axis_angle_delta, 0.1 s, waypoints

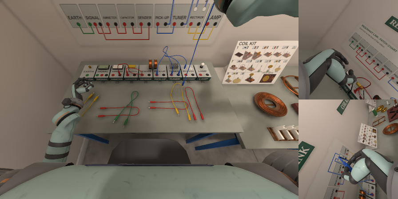R 481 -164 509, 95 30 -5, 26 -87 -42, 0, tips 16 30 90, 16 46 91, 6 38 52. L 434 291 199, 76 -65 0, -65 -76 0, 11, tips 15 -23 90, 14 -57 91, 5 -37 62. Base. Head 0 55. Camera 105 0 576, 50 0 -87, 0 -100 0

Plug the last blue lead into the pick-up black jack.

right position: 0.0 0.1 0.0; rotation: -0.07 0.99 0.09 0.3; gripper: 0.0; thumb: 0.2 1.9 -1.0; index: 0.4 -1.9 -1.5; middle: 0.0 0.0 0.0
left position: 0.0 0.1 0.0; rotation: -0.12 0.99 -0.03 0.3; gripper: 1.2; thumb: 0.0 0.1 0.0; index: -0.1 -0.1 0.0; middle: 0.0 0.0 -0.1
base: 0.1 0.0 0.0
head: 0.0 -0.1
